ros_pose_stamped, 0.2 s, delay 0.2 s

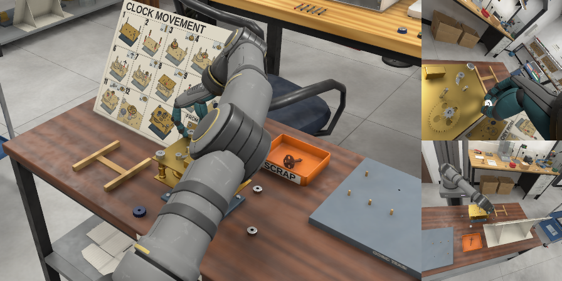R 504 288 119, 0 -1 -100, -43 90 -1, 11, tips 13 27 104, 20 50 105, 6 52 105. Base. Camera -143 -296 702, 63 52 -57, 63 -78 -1
pose: {position: {x: 0.5040, y: 0.2878, z: 0.1187}, orientation: {x: -0.221, y: 0.975, z: -0.003, w: 0.000}}
gripper: {position: 0.0112}
thumb: {thumb_x: 0.0130, thumb_y: 0.0273, thumb_z: 0.1045}
index: {index_x: 0.0198, index_y: 0.0499, index_z: 0.1050}
middle: {middle_x: 0.0059, middle_y: 0.0524, middle_z: 0.1051}
base: {forward: 0.0000, left: 0.0000, turn_left: 0.000}

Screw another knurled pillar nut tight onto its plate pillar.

pose: {position: {x: 0.5031, y: 0.2877, z: 0.1183}, orientation: {x: 0.224, y: 0.975, z: -0.004, w: 0.004}}
gripper: {position: 0.0000}
thumb: {thumb_x: 0.0132, thumb_y: 0.0390, thumb_z: 0.1005}
index: {index_x: 0.0191, index_y: 0.0465, index_z: 0.1039}
middle: {middle_x: 0.0047, middle_y: 0.0461, middle_z: 0.1030}
base: {forward: -0.0001, left: 0.0000, turn_left: 0.000}
